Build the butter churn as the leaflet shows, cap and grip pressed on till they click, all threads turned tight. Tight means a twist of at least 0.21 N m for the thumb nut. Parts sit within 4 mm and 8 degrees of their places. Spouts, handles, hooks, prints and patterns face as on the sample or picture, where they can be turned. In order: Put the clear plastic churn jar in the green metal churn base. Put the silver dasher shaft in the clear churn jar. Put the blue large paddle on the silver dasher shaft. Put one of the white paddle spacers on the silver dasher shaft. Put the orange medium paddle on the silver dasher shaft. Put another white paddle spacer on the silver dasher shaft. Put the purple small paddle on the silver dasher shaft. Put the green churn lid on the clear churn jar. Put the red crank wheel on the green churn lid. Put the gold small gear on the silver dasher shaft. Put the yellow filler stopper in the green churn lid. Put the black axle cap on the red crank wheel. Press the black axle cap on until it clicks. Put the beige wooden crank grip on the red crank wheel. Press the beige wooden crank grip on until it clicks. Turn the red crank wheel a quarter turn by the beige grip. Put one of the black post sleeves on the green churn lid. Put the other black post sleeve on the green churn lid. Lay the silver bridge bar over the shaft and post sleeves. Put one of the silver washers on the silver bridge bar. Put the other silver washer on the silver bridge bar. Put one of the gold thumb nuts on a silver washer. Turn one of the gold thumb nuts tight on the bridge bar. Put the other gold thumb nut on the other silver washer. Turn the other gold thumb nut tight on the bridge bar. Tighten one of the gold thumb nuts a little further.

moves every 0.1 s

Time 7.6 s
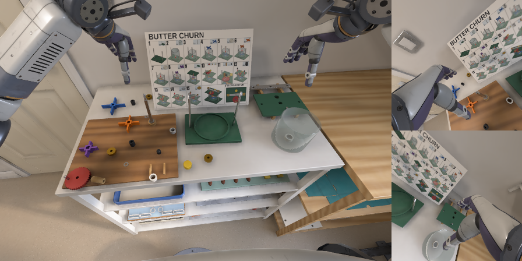C551 R571566363500600500489500599096t515488623i521606624m504606625r487607622l472604602e626564294 L452570371500600500511500401096t515512623i521394624m504394625r487393622l472396602e395562303 E494551

hold
Rt500499499i500502499
Rt500492497i500509496m500505498r500503499
Rt500484492i500515491m500514492r500510495l499505497
Rt500480487i500522485m500520486r500517489l499510493
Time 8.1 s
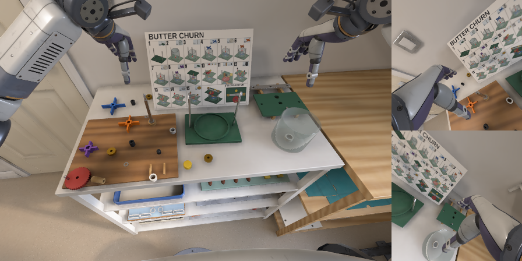C551 R571566363500600500489500599096t515481620i521612621m504612623r487610620l472605602e626564294 L452570371500600500511500401096t515512623i521394624m504394625r487393622l472396602e395562303 E494551

Rt499483486i500517487m500515488r500518487l498517485
Rt497490490i500511490m500512490r500511491l499513488
Rt500496495m500506495r500508492
Rl500505495
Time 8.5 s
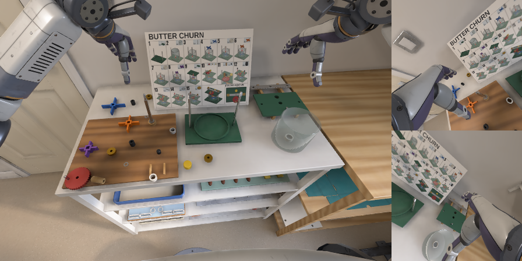C551 R571566363500600500489500599096t513464607i521629608m504629609r487627607l470620589e626564294 L452570371500600500511500401096t515512623i521394624m504394625r487393622l472396602e395562303 E494551

Rl499504495
Rl499504495
R498501499500500501500r500501500
R495503498499500504500
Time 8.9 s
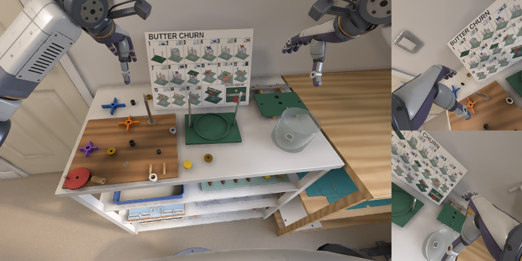C551 R571566363500600500489500599096t515464606i521630607m504630608r487631604l469625583e626564294 L452570371500600500511500401096t515512623i521394624m504394625r487393622l472396602e395562303 E494551

R492505497498499506500
R489506496497499509500
R486507494496499512500
R483507492495499514500
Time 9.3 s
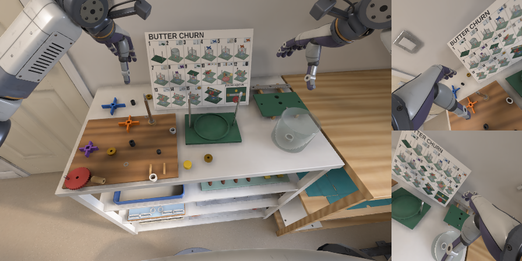C551 R566568361488599496488502599096t515464606i521630607m504630608r487631604l469625583e626566293 L452570371500600500511500401096t515512623i521394624m504394625r487393622l472396602e395562303 E494551

R479507489493499517500
R476506487492500520500
R475505485490500523500
R474502483489501525500
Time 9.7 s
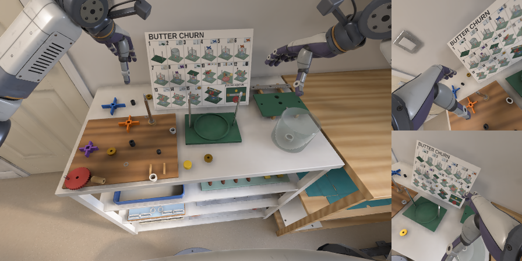C551 R556570356463592486486509599096t515464606i521630607m504630608r487631604l469625583e628569290 L452570371500600500511500401096t515512623i521394624m504394625r487393622l472396602e395562303 E494551

R473499481486502527500
R473494480484503529500
R474489479482504531500
R476484479479505533500
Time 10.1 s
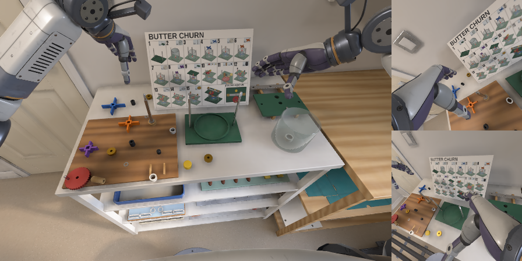C551 R544567347431566471483524596096t515464606i521630607m504630608r487631604l469625583e629574284 L452570371500600500511500401096t515512623i521394624m504394625r487393622l472396602e395562303 E494551

R480478480476505535500
R485473483473506536500e506507481
R490469487470508536500e507504480
R496466492467509537500e507504479
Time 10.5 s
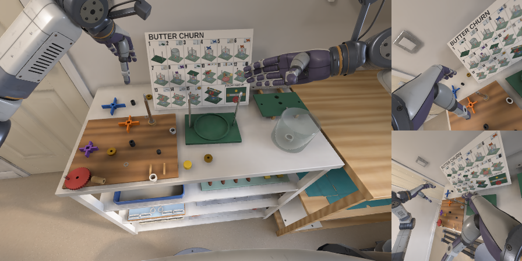C551 R537555340408514464474546585096t515464606i521630607m504630608r487631604l469625583e632577277 L452570371500600500511500401096t515512623i521394624m504394625r487393622l472396602e395562303 E494551

R503464497465509538500e506505479
R510463503462508538500e506503479
R517464509461508538500e506501479
R522466515460507538500e505500482
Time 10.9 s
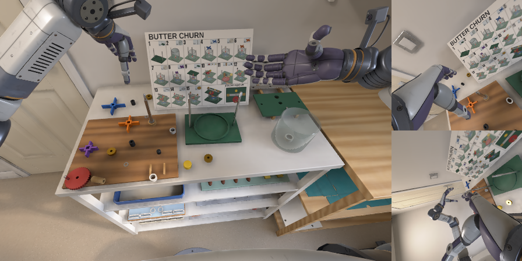C551 R540538342414452484453565559096t515464606i521630607m504630608r487631604l469625583e634578269 L452570371500600500511500401096t515512623i521394624m504394625r487393622l472396602e395562303 E494551

R527468520461507538500e504499485
R530471523462506537500e504498487
R533474525464505537500e503498490
R535477526466504536500e502498493
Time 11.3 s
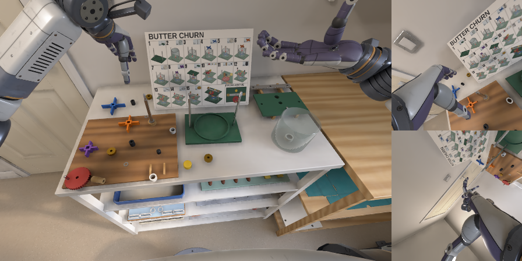C551 R551526351443420521428560534096t515464606i521630607m504630608r487631604l469625583e636576263 L452570371500600500511500401096t515512623i521394624m504394625r487393622l472396602e395562303 E494551

R536480526467503536500e501499495
R535486525468502534500e501499496
R532492523469501533500e501499497
R529497522469500531500e500500499
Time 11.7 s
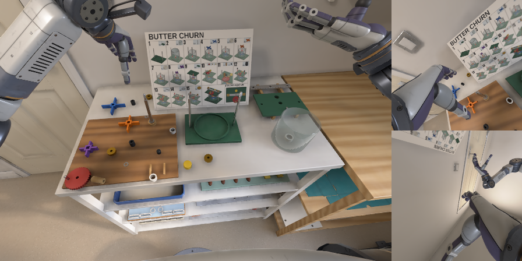C551 R569519364488424564405527514096t515464606i521630607m504630608r487631604l469625583e637575262 L452570371500600500511500401096t515512623i521394624m504394625r487393622l472396602e395562304 E494551

R526503520469499531500e500500499
R523510518468499530500
R520519515464498530500
R518526512461497530500e501498497
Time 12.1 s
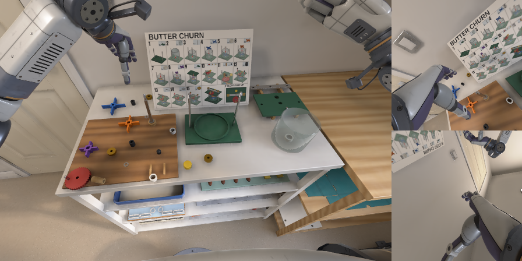C551 R579524372512460591401490509096t515464606i521630607m504630608r487631604l469625583e637575261 L452570371500600500511500401096t515512623i521394624m504394625r487393622l472396602e395562303 E494551

R518535507457498531500
R519542501455500531500
R521544494456503528500e502497490
R523543488458507525500e503493489
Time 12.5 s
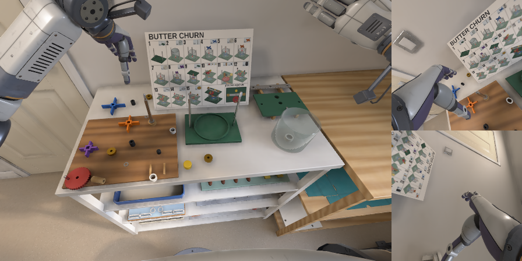C551 R587542373515524596412460524096t515464606i521630607m504630608r487631604l469625583e637575258 L452570371500600500511500401096t515512623i521394624m504394625r487393622l472396602e395562303 E494551

R524539483461510522500e504491488
R524535480464513521500e503493489
R524532478467515519500e503492489
R523527476470517517500e503493489
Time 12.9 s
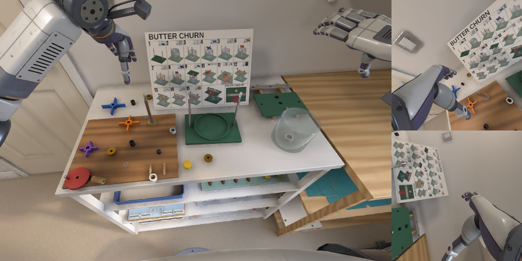C551 R596558365514571570431457558096t515464606i521630607m504630608r487631604l469625583e639572254 L452570371500600500511500401096t515512623i521394624m504394625r487393622l472396602e395562303 E494551

R521524474472517515500e503491490
R518519474474517513500e503492492
R516516474477517512500e502492493
R514513475479517511500e501493496
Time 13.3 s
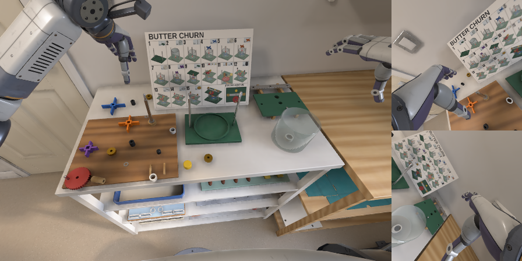C551 R603567353510592537455471585096t515464606i521630607m504630608r487631604l469625583e639569250 L452570371500600500511500401096t515512623i521394624m504394625r487393622l472396602e395562303 E494551

R513511476481515509500e501493496
R511508478483514507500e501493498
R509506481486513506500e501494498
R507504483489511505500e501495497
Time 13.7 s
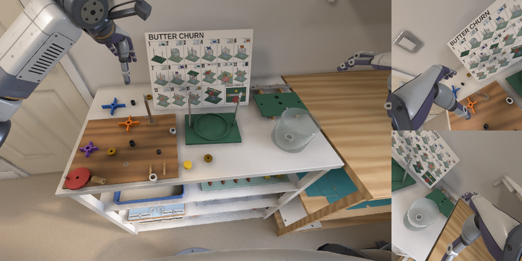C551 R608571344505599513476488596096t515464606i521630607m504630608r487631604l469625583e640567249 L452570371500600500511500401096t515512623i521394624m504394625r487393622l472396602e395562303 E494551

R506503486490509504500e501496498
R505502488492508503500e501496497
R504501492494506502500
R502502494496504501500
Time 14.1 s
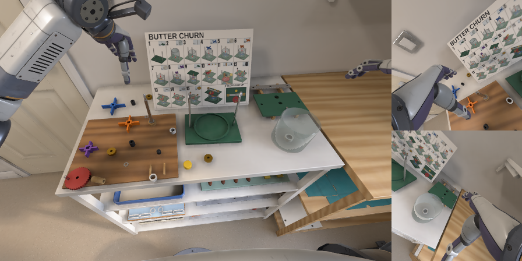C551 R610572339501600503487497599096t515464606i521630607m504630608r487631604l469625583e640566248 L452570371500600500511500401096t515512623i521394624m504394625r487393622l472396602e395562303 E494551

hold
hold
hold
hold
Re499505504
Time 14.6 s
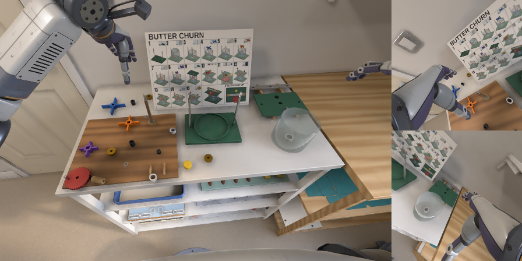C551 R610572337500600500489500599096t515464606i521630607m504630608r487631604l469625583e640565248 L452570371500600500511500401096t515512623i521394624m504394625r487393622l472396602e395562303 E494551

Re498510506
Re498512507
R500500500e497512509
Re497513508
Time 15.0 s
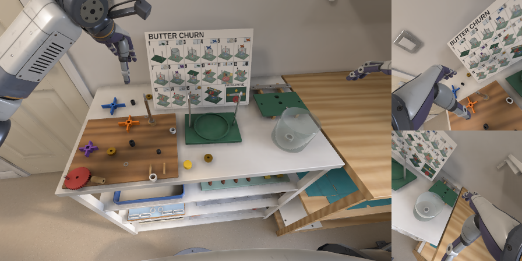C551 R610572337500600500489500599096t515464606i521630607m504630608r487631604l469625583e639570250 L452570371500600500511500401096t515512623i521394624m504394625r487393622l472396602e395562303 E494551

Re496514510
Re496513510
Re495514512
Re495515511
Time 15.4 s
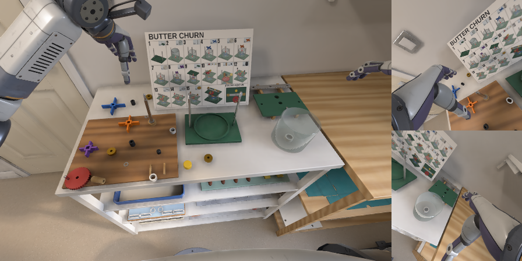C551 R610572337500600500489500599096t515464606i521630607m504630608r487631604l469625583e638575254 L452570371500600500511500401096t515512623i521394624m504394625r487393622l472396602e395562303 E494551

Re495514510
hold
hold
R499501500
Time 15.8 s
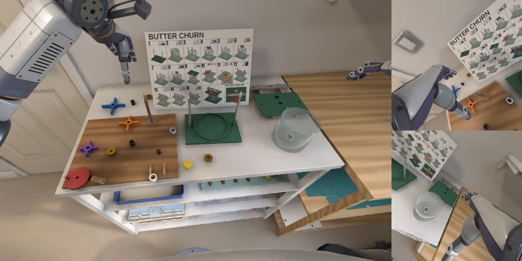C551 R610572337500600500489500599096t515464606i521630607m504630608r487631604l469625583e636579257 L452570371500600500511500401096t515512623i521394624m504394625r487393622l472396602e395562303 E494551

R496506503
R491514507
R483525512
R476535517
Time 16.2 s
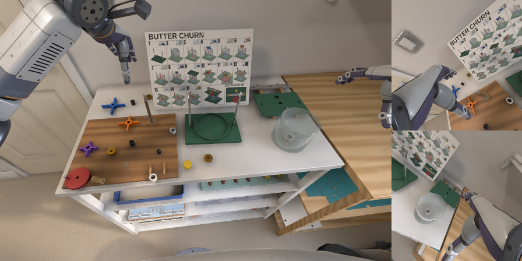C551 R605579341500600500489500599096t515464606i521630607m504630608r487631604l469625583e636579257 L452570371500600500511500401096t515512623i521394624m504394625r487393622l472396602e395562304 E494551

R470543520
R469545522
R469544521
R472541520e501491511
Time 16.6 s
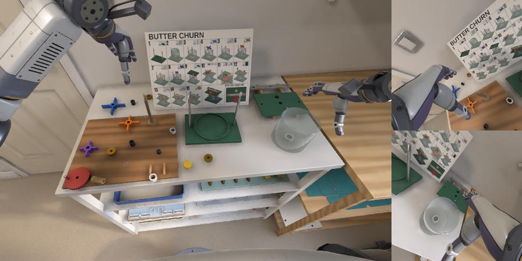C551 R593597349501600499489501599096t515464606i521630607m504630608r487631604l469625583e637577258 L452570371500600500511500401096t515512623i521394624m504394625r487393622l472396602e395562303 E494551

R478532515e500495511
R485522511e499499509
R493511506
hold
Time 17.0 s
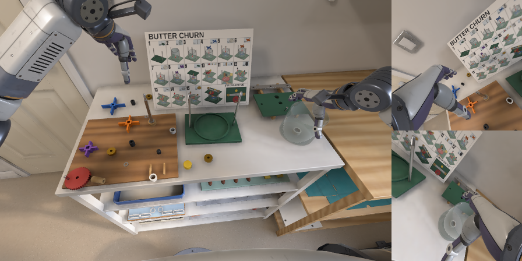C551 R588604353501600500489500599096t515464606i521630607m504630608r487631604l469625583e637575262 L452570371500600500511500401096t515512623i521394624m504394625r487393622l472396602e395562303 E494551

R500500500
hold
hold
R505499504
R511497508
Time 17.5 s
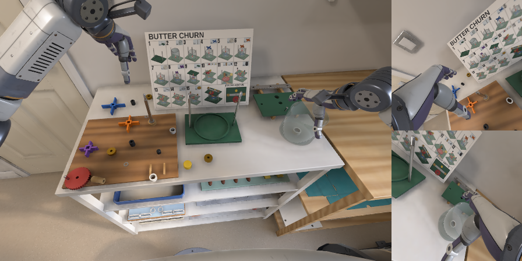C551 R589604353500600500489500599096t515464606i521630607m504630608r487631604l469625583e637576262 L452570371500600500511500401096t515512623i521394624m504394625r487393622l472396602e395562304 E494551

R519496514
R523497518
R521500517
R515503512
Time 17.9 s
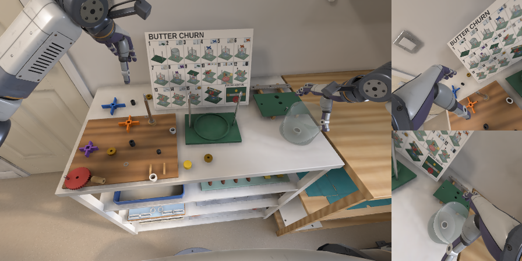C551 R596603359500600500489500599096t515464606i521630607m504630608r487631604l469625583e636575264 L452570371500600500511500401096t515512623i521394624m504394625r487393622l472396602e395562303 E494551

R508503505
R503502502
hold
hold
hold
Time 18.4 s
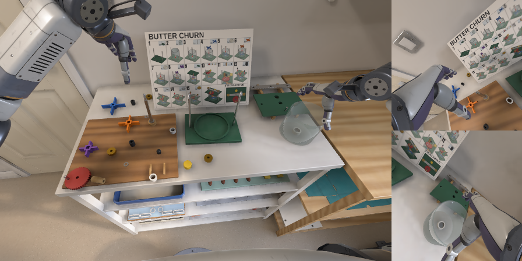C551 R599604361500600500489500599096t515464606i521630607m504630608r487631604l469625583e636575264 L452570371500600500511500401096t515512623i521394624m504394625r487393622l472396602e395562303 E494551

R499505499
R499511499
R499512499
R500509500
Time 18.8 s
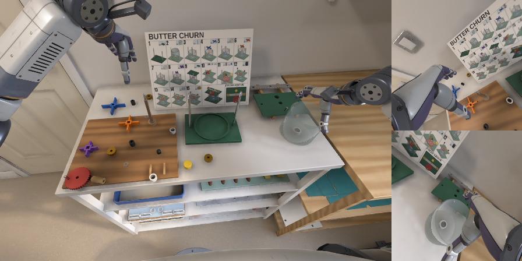C551 R598608360500600500489500599096t515464606i521630607m504630608r487631604l469625583e636576263 L452570371500600500511500401096t515512623i521394624m504394625r487393622l472396602e395562303 E494551

R501505501
hold
hold
Rt500504504i500495504m500495504r500495505l501496505
Rt500504505
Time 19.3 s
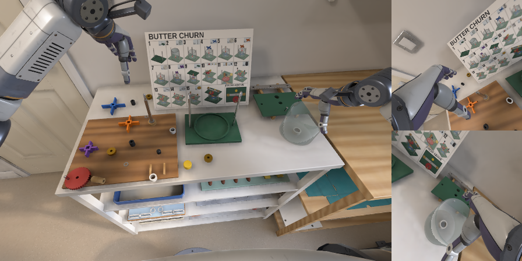C551 R598609361500600500489500599096t515464607i521629608m504630609r487630605l469625584e636577263 L452570371500600500511500401096t515512623i521394624m504394625r487393622l472396602e395562303 E494551

Ri500495504m500495504r500494505
Rt500503503i500496504m500495504r500494505l502496504
Rt500503502i500496503m500495504r500494504l501496504
Rt500504502i500495504m500495504r500494504l501496504
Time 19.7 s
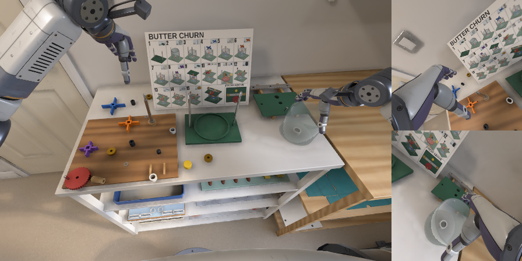C551 R598609361500600500489500599096t515469612i521623613m504623615r487622612l471619590e636577263 L452570371500600500511500401096t515512623i521394624m504394625r487393622l472396602e395562303 E494551

Rt500503502i500495504m500495504r500494504l501497503
Rt500503502m500495504r500495504l500497503
Ri500495504m500495504r500495503l500496504
Rt500503502i500494504m500495504r500494503l500496504
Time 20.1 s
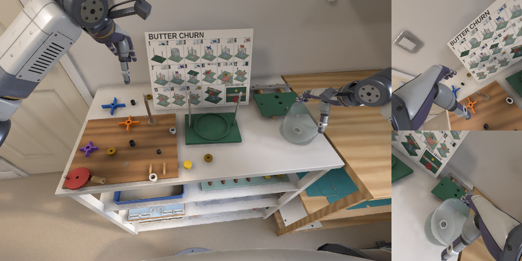C551 R598609361500600500489500599096t515473615i521618617m504617620r487616617l472615594e636577263 L452570371500600500511500401096t515512623i521394624m504394625r487393622l472396602e395562303 E494551

Rt500504502i500498500m500494503r500494503l500495504
Rt500505503m500494503l500495504
Rt500502501i500501499m500494503r500496502l500496503
Rt500508503i500495503m500497501l500496503
